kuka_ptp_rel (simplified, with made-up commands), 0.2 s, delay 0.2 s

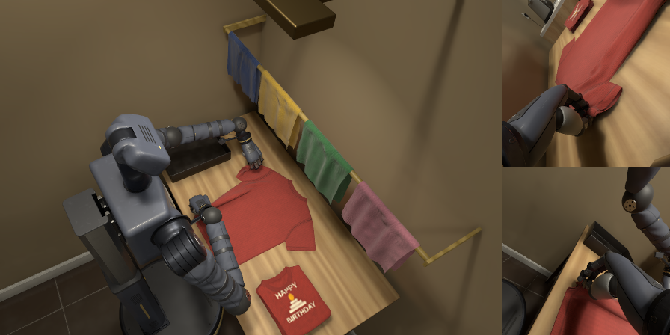R joints 18 25 -71 121 34 -54 -10, 249 93 849, 1 21 -98, 8 97 21, 0, tips 15 51 120, 26 54 126, 4 57 127, -12 49 122, -28 51 109. L joints 43 25 -38 59 79 -74 -89, 596 183 822, 15 -2 -99, 8 100 -1, 0, tips 16 -42 122, 21 -57 124, 4 -56 124, -12 -54 122, -28 -56 109. Torso joints 760. Base. Camera -44 -658 2248, 36 47 -81, 83 -56 4

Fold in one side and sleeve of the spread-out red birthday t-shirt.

R: PTP_REL {A1 -0.02, A2 -0.04, A3 -0.01, A4 0.01, A5 -0.07, A6 -0.04, A7 0.03}
R: SET_thumb({thumb_x -1.0, thumb_y -2.2, thumb_z 1.2})
R: SET_index({index_x 0.8, index_y 1.0, index_z 0.0})
L: PTP_REL {A1 0.02, A2 1.18, A3 -0.64, A4 5.67, A5 -2.49, A6 -0.12, A7 4.27}
L: SET_ring({ring_x 0.0, ring_y 1.7, ring_z 0.0})
L: SET_little({little_x 0.9, little_y 1.0, little_z 0.0})
